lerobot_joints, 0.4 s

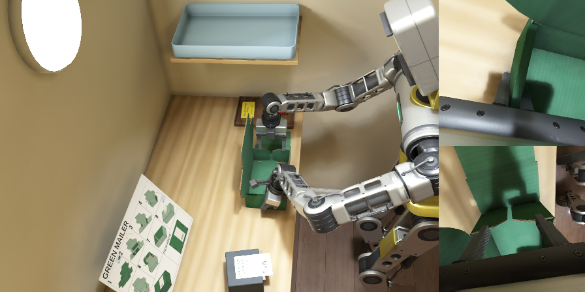R joints 36 14 -27 81 33 -105 117, 489 -160 87, 0 9 -100, -100 1 0, 79. L joints 69 18 -107 80 50 -58 79, 501 62 19, 36 -1 -93, -1 -100 0, 10. Torso joints 456. Base. Camera 374 1007 1421, 18 -65 -74, -98 -15 -11
{"right_j1.pos": 35.7, "right_j2.pos": 14.5, "right_j3.pos": -27.2, "right_j4.pos": 80.8, "right_j5.pos": 33.1, "right_j6.pos": -105.2, "right_j7.pos": 116.6, "right_grip.pos": 72, "left_j1.pos": 69.2, "left_j2.pos": 18.0, "left_j3.pos": -107.2, "left_j4.pos": 79.8, "left_j5.pos": 49.9, "left_j6.pos": -57.9, "left_j7.pos": 79.2, "left_grip.pos": 9, "t1.pos": 456.2, "forward.pos": 0.0, "left.pos": 0.0, "turn_left.pos": 0.0}

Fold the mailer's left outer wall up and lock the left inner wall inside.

{"right_j1.pos": 35.8, "right_j2.pos": 14.7, "right_j3.pos": -26.8, "right_j4.pos": 83.9, "right_j5.pos": 33.6, "right_j6.pos": -108.3, "right_j7.pos": 117.4, "right_grip.pos": 63, "left_j1.pos": 68.7, "left_j2.pos": 18.1, "left_j3.pos": -107.3, "left_j4.pos": 79.8, "left_j5.pos": 49.0, "left_j6.pos": -57.7, "left_j7.pos": 79.7, "left_grip.pos": 0, "t1.pos": 453.7, "forward.pos": 0.2, "left.pos": 0.0, "turn_left.pos": 0.0}
